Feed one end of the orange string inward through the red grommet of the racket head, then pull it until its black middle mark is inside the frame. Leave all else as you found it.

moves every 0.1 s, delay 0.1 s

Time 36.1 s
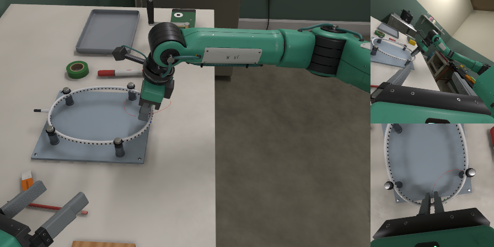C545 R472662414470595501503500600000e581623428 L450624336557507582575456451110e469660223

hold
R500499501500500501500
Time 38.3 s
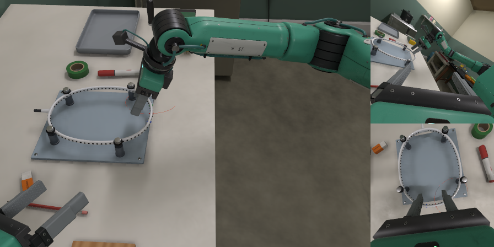C545 R471648413459591501503500600050e583618431 L450624336557507582575456451110e469660223

R516471492
R515478493
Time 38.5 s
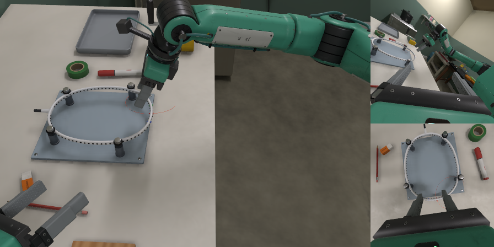C545 R474641412459591501503500600050e585615432 L450624336557507582575456451110e469660223

R512486495
R506493498
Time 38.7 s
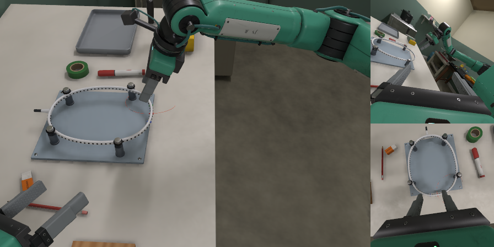C545 R478637410459591501503500600050e586614433 L450624336557507582575456451110e469660223

hold
hold
